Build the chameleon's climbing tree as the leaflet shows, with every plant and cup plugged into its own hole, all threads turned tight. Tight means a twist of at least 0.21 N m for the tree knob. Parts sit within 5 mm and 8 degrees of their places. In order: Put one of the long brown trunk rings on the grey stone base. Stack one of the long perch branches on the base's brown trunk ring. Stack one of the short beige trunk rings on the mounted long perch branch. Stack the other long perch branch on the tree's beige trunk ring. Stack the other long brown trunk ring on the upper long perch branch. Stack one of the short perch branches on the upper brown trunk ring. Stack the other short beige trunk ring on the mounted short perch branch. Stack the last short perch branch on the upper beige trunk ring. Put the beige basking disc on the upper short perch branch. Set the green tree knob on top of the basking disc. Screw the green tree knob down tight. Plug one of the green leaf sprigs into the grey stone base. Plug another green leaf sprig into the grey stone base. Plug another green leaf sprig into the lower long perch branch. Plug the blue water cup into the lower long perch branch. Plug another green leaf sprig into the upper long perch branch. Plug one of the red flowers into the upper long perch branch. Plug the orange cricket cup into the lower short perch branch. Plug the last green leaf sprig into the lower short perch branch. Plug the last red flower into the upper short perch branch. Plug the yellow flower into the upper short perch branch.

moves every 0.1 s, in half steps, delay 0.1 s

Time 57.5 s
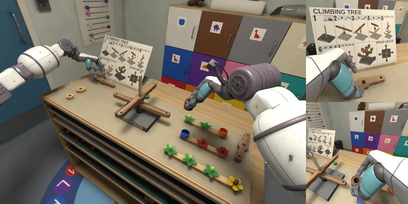C537 R541584372451585521539500592019t522530653i523583654m509555579e587581230 L418624491545585472449500414032t521478653i522405655m509446592e340596380

R423452564e482474591
R423452564500498500500e476470594
R425452564
R425452564502498500500
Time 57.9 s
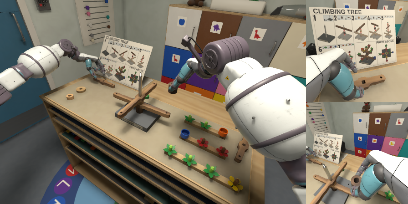C537 R525574385451585520538501592019t522530653i523583654m509555579e583576250 L418624491545585472449500414032t521478653i522405655m509446592e340596380

R425456564
R427454562
R431458557
R445466544502498500500
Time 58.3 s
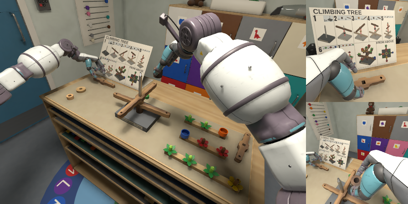C537 R510564399451585519537500593019t522530653i523583654m509555579e576570268 L418624491545585472449500414032t521478653i522405655m509446592e340596379

R462476532
R484488516
R496496504
hold
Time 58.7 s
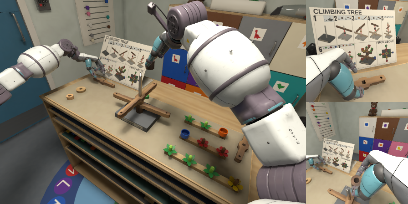C537 R503560404450585519536500593019t522530653i523583654m509555579e570566277 L418624491545585472449500414032t521478653i522405655m509446592e340596379

hold
R479502508e493488509
R458504516e486486521
R447514520e481496530
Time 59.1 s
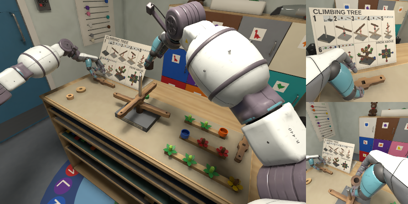C537 R499560406450584520536500593019t522530653i523583654m509555579e569564279 L418624491545585472449500414032t521478653i522405655m509446592e340596380

R456524517
R473532511
R492538503
R500538500t499509498i501492498
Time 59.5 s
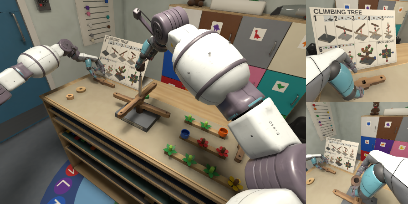C537 R492565408450585520536500593019t522530653i523583654m509555579e567566283 L417624491545585472449500414032t521478653i522405655m509446592e340596380

R502534500
R500530500
R500534500
R500544500
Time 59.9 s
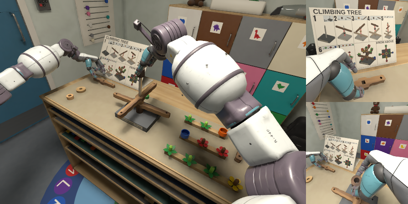C537 R493572408450584520536500593019t521530653i523583654m509555579e568570282 L418624491545585472449500414032t521478653i522405655m509446592e340596380

R500556500
R500574500
R500586500
R500582500
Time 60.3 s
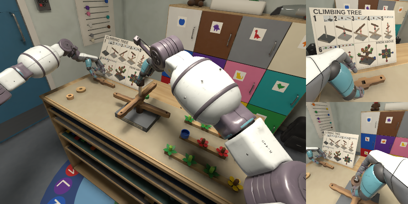C537 R493585408450585520537500593019t521530653i523583654m509555579e569576280 L418624491545585472449500414032t521478653i522405655m509446592e340596380

R500566502t501507499i501494499
R498546500t500502500i500498500
R498532500t500499500i500501500
R500516500
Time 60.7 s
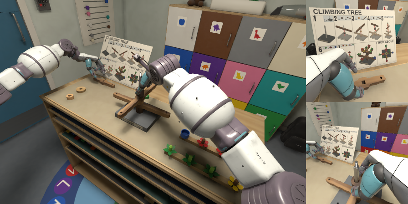C537 R493598408450584520536500593020t521530653i523584655m509555579e570584279 L418624491545585472449500414032t521478653i522405655m509446592e340596380

Rt500499500i500501500
Rt500499500i500501500
Rt500497500i500503500
Rt500494500i499507500m500499504
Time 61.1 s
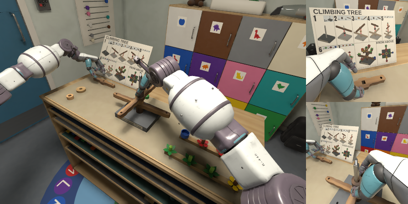C537 R493599408450584520537500593022t520528653i523585655m509555579e570585278 L418624491545585472449500414032t521478653i522405655m509446592e340596380

Ri499507500m500499508
Rt501496500m500498509
Rm500500508
R508486497m500500506e505486494 L506510497
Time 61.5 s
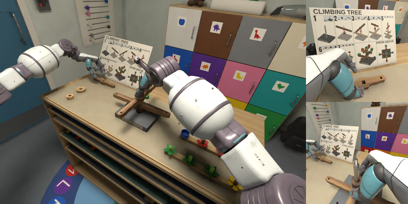C537 R493599408450585520537500593030t521523653i522592655m509554587e570585278 L418624491545585472449500414032t521478653i522405655m509446592e340596380

R521466492t500501500m500501504 L515526492
R538452484500502500500t500497500i500503500 L521538488500502500500
R555454476500506500500t500494500i500507500m500500501 L519536490i500501500
R574472466500514500500t500493500m500500501 L519532490t500496500i500505500
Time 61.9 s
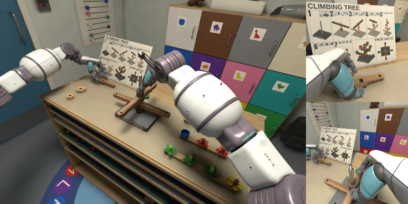C537 R498592406451585520538500593032t521522653i522594655m509554592e572582276 L421629489545585472448500415032t521478653i522405655m509446592e340598379

R591500456500522500500 L515526490t500495500i500506500
R600524450498526500500 L511520493i501506500
R602532449498528500500e533508419 Lt500496500i501506500
R598532450500528500500e529506421 Lt500496500i501506500
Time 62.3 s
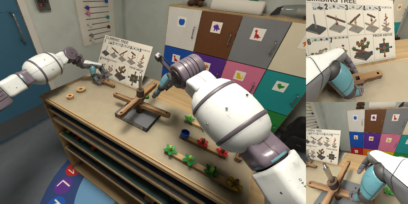C537 R517593397454585528552500586040t521516653i522600655m509554593e578582263 L423634488545585472448500415025t521474653i522411655m509446592e340602378

R598532448500528500500e527508418 Lt500496500i500506500
R600532449500528500500e523510422 Lt500501500i500502500
R600530450498528498500 Lt500492498i501510497m500500499
R600532452498528498500 Lt501483496i503518495m500501496
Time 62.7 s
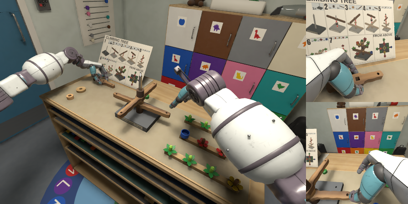C537 R538600387461584537568500573040t521516653i522600655m509554593e584583245 L423634488545585472448500415022t521473653i522415655m509446592e340602378

R598532450500528500500 Lt502476494i504523493
R600532450500528500500 Lm500500496
R600532450498528500500e507502436 Lt502476494m500500496
R598532450498528500500e504502440 Lm500500496
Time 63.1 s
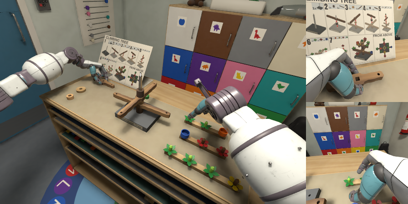C537 R560606377469584544582500558040t521516653i522600655m509554593e587586231 L423634488545585472448500415019t521471653i524417654m509446588e340602378

R598530450500528498500e504502440 Lm500500496
R598534450500528498500e502504444
R600532452500528500500e499506450 Lt503477494m500500496
R600530452500528500500e499502454 L500500500
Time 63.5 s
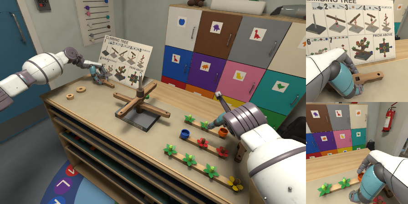C537 R581613367478584549591500540040t521516653i522600655m509554593e588586218 L423634488545585472448500415019t521471653i524417655m509446584e340602378

R600534450498528500500e499504458 Lm500500497
R596532452498528498500e498504462 Lm500499498
R596528454500528498500e498502466
R579528462500524500500e499502476
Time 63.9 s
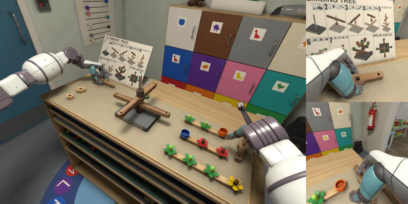C537 R604620356490585552598500519040t521516653i522600655m509554593e587587207 L423634488545585472448500415019t521470653i524416655m509445580e340601378

R560518470500518500500 Lm500499499
R534510484498510498500
hold
R502500500
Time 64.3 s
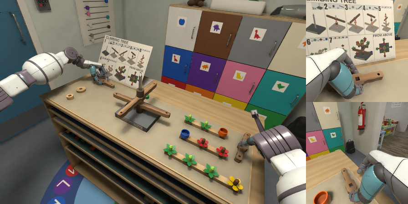C537 R613623352494585553599500511040t521516653i522600655m509554593e587587205 L423634488545585472448500415020t521470653i524416655m509444579e340602378

hold
hold
L500484500t504477494
L500462500
L507434491
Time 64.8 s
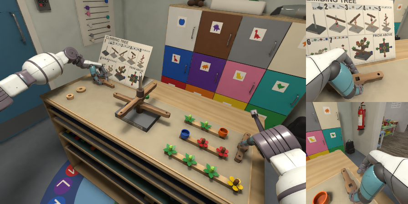C537 R613623352495585552599500511040t521516653i522600655m509554593e587587205 L423633488545585472448500415020t521470653i524416655m509444579e340601378

L519418476e480468498
L533416457e470468495
L544422442
L552432433500500500500
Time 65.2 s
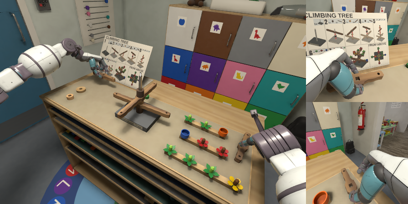C537 R613623352494585552599500511040t521516653i522600655m509554593e587588205 L427618483545585472448500415020t522471653i524417655m509444579e336596378

L554436431
L554436431
L554436429
L554434429e492476499
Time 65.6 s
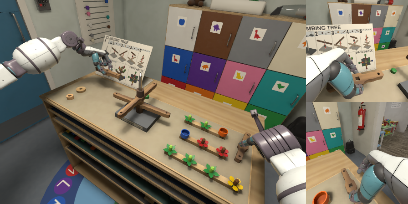C537 R613623352494585553599500511040t521516653i522600655m509554593e587588205 L438605469545585473448500414020t522471653i524417655m509444579e331592377

L554434429e496470502
L554434429
L554436429
L556436432
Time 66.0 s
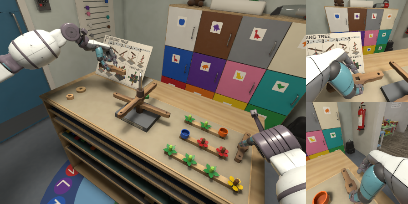C537 R613623352494585552599500511040t521516653i522600655m509554593e587588205 L449591454545585473449500414020t522471653i524417655m509444579e330587377

L556436432
L554436431
L554434429e521468508
L556438428
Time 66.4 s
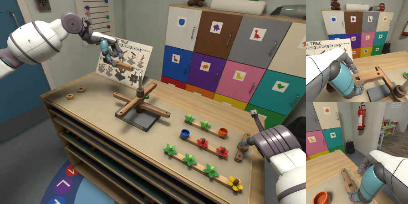C537 R613623352495585552599500511040t521516653i522600655m509554593e587588205 L461578440545585473448500414020t522471653i524417655m509444579e334583379

L556442428
L558454426
L558464426
L549478435e525480507
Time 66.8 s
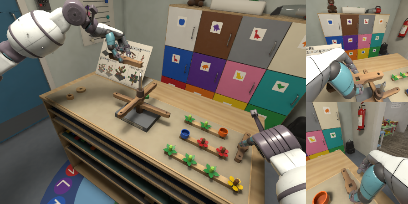C537 R613623352495585552599500511040t521516653i522600655m509554593e587588205 L473566425545585473448500414020t522471653i524417655m509444579e340577381

L537488452
L521494472
hold
L502500498
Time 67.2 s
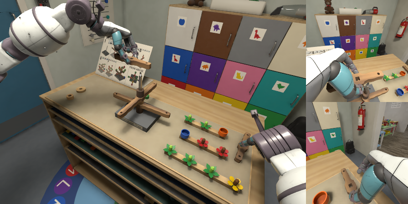C537 R613623352495585553599500511040t521516653i522600655m509554593e587588205 L481563414545585473448500414020t522471653i524417655m509444579e345574382

hold
hold
hold
L519502490500498500500
L538508480
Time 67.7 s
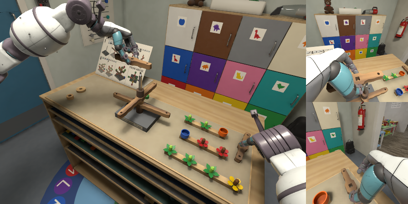C537 R613623352495585552599500511040t521516653i522600655m509554593e587588205 L481563414545585473448500414020t522471653i524417655m509444579e345574382

L549516473500498500500
L545524477
L528534487
L508540497
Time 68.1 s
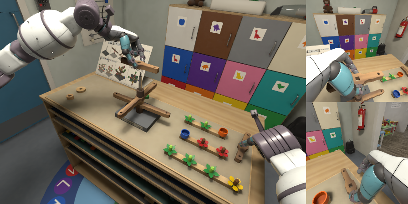C537 R613623352495585552599500511040t521516653i522600655m509554593e587588205 L490566409546585473449500414020t522471653i524417655m509444579e351575383

L498538500e484512496
L498532500e484510496
L498528500
L500534500
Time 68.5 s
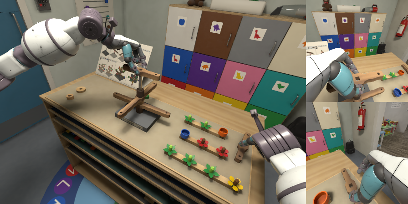C537 R613623352495585553599500511040t521516653i522600655m509554593e587587205 L491573409546585473450500414020t522471653i524417655m509444579e349578383

L500542500
L500556500
L500562500
L500560500
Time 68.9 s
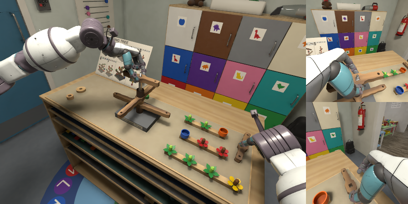C537 R613623352494585552599500511040t521516653i522600655m509554593e587587205 L491582409546585473450500414020t522471653i524417655m509444579e348583383

L500548500e488516497
L500532500
L500514500
hold
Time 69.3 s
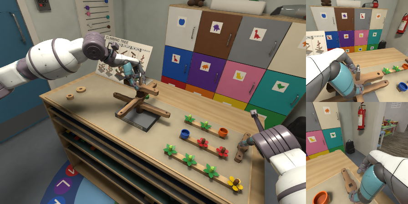C537 R613623352494585552599500511040t521516653i522600655m509554593e587588205 L491592409546585473450500414020t522471653i524417655m509444579e345587382

hold
hold
L500502500t502488498i501511498
L500504500t500499500i500501500
L500504500t500501500i500499500
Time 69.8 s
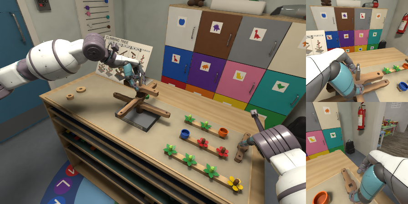C537 R613623352495585553599500511040t521516653i522600655m509554593e587587205 L491593409546585473450500414020t522471653i523416655m509444579e345587382

hold
Lt500501500i500500499
Lt500501500i500499500
Lt500505500i499495500m500500501
Lt500508500i499491500m500501506
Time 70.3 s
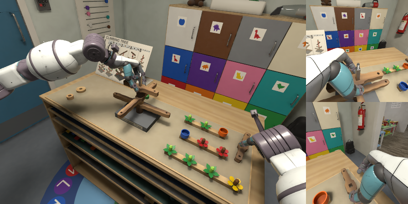C537 R613623352495585552599500511040t521516653i522600655m509554593e587588205 L491594409546585473450500414024t522473653i523414655m509444579e345588382

Lt499506500i498492500m500502509
Lt500502500i499496500m500502509
L496490504m500500507
L485472508t500499500m500499505
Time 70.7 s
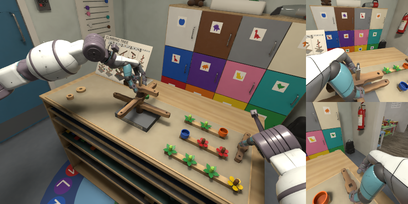C537 R613623352495585552599500511040t521516653i522600655m509554593e587588205 L491594409546585473450500414033t522479653i522406655m509446588e345588382

L472456515t500497500i500501500m500499504
L458448520t500494500i500505500m500500501
L441452524t500499500i500501500m500500501
L420468530e440486481
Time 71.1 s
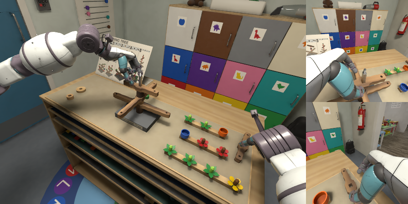C537 R613623352494585553599500511040t521516653i522600655m509554593e587587205 L484585412546585473450500414028t522475653i522408655m509446592e342585381

L406488532500502500500e430494476
L400508531500504500500e421504469
L400526529e419512465
L404536530498504500500e420516461
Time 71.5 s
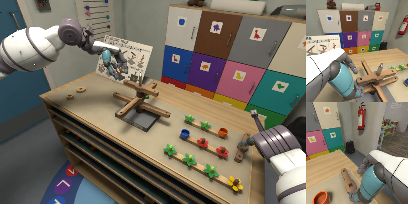C537 R613623352494585553599500511040t521516653i522600655m509554593e587588205 L465583418546585473448500414030t522477653i522407655m509446593e328584376

L404544528e424514460
L406546530500504500500
L406546528
L406546528
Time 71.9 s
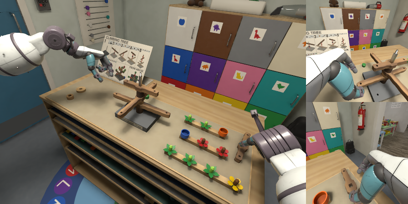C537 R613623352494585553599500511040t521516653i522600655m509554593e587588205 L445592424545585472446501416031t522477653i522407655m509446593e312587368

L404546528500502502500
L406548530500504502500
L406546530498504500500e448494458
L406546530
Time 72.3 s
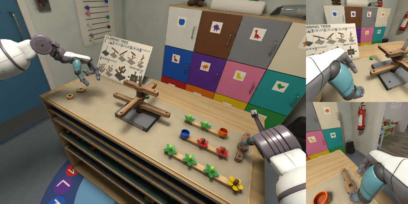C537 R613623352494585553599500511040t521516653i522600655m509554593e587588205 L425602430544585471445500417031t522477653i522407655m509446593e300589359

L404544528500502500500
L404546528
L406546530500504500500
L406546530
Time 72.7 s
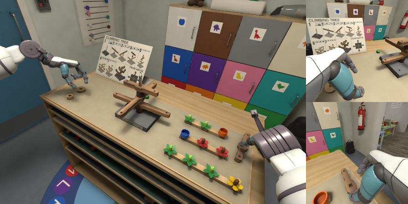C537 R613623352494585553599500511040t521516653i522600655m509554593e587588205 L405611436544585470443500418031t522477653i522407655m509446593e290587350

L408546528
L411544527500502502500
L423538522
L442528518500502502500
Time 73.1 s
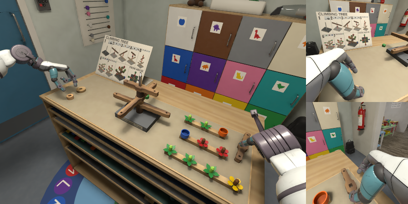C537 R613623352495585553599500511040t521516653i522600655m509554593e587588205 L386621442543585469442500419031t522477653i522407655m509446593e285587345

L464518512
L485508504
L496502502500500500500
hold
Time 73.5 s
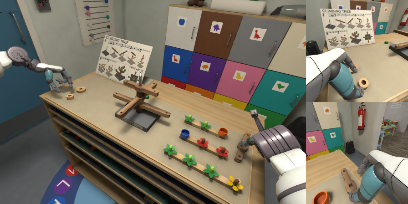C537 R613623352495585553599500511040t521516653i522600655m509554593e587588205 L380624444543585469441500419031t522477653i522407655m509446593e283587343

hold
L511516493
L519532488
L522538486
L517534488t500499500i500502500
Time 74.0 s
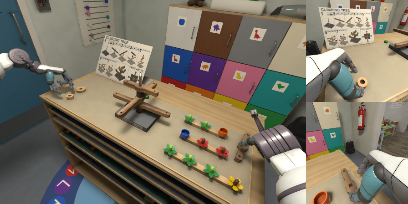C537 R613623352495585552599500511040t521516653i522600655m509554593e587588205 L382627442543585469441500419031t522477653i522407655m509446593e283588343

L515530488t500496500i501505500
L511524489e496496496
L507516495t500496500i501505500e498496498
Lt499496500i500505500e498496498
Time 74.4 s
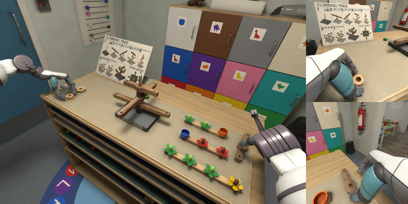C537 R613623352495585552599500511040t521516653i522600655m509554593e587587205 L385633440543585469441500419026t522474653i522411655m509446593e283588342

Li500505500
L500498500t500497500i500505500
Lt500496500i500505500
Lt500496500i500505500
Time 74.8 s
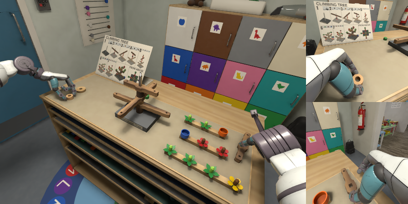C537 R613623352495585552599500511040t521516653i522600655m509554593e587588205 L385634440543585469441500419020t521471653i523416655m509446593e283588342

Lt500499500i500502500
Lt501496499i501505499m500500498
Lt501492498i501508497m500501496
Lt501491498i501508497
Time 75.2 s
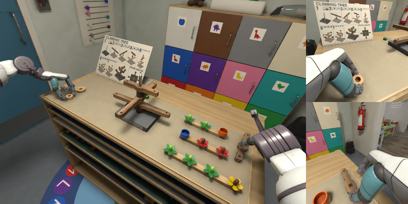C537 R613623352495585552599500511040t521516653i522600655m509554593e587587205 L385634440543585469441500419018t521470653i523418655m509445592e283588342

Lt501489498i502510498m500500496
Li501509498m500500496
Lm500500496
Li501510498m500500496
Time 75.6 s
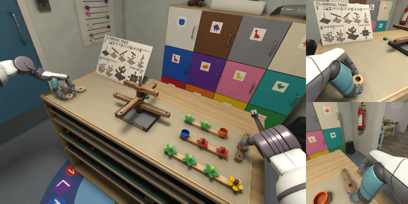C537 R613623352495585552599500511040t521516653i522600655m509554593e587587205 L385634440543585469441500419016t521469653i523418655m509446586e283588342

L500496500
L500476500t501490498m500500496
L504450498
L521428494m500500497
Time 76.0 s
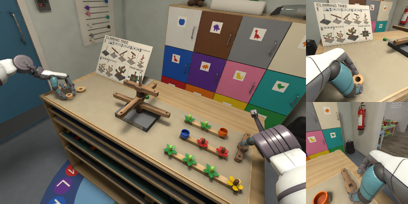C537 R613623352495585552599500511040t521516653i522600655m509554593e587588205 L385631440543585469441500419016t521469653i523419655m509446582e283587342

L543416489m500499498
L568424483
L585434477500498500500
L593442474
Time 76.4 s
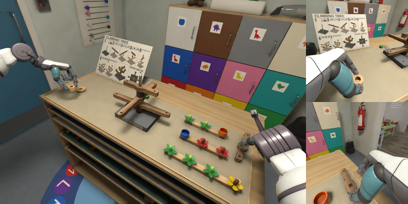C537 R613623352495585553599500511040t521516653i522600655m509554593e587587205 L396615437543585469441500419017t521469653i523419655m509445580e285587345

L593442474500498500500m500499499e534500536
L593442476500498500500e538496538
L593442476
L593442474500498498500
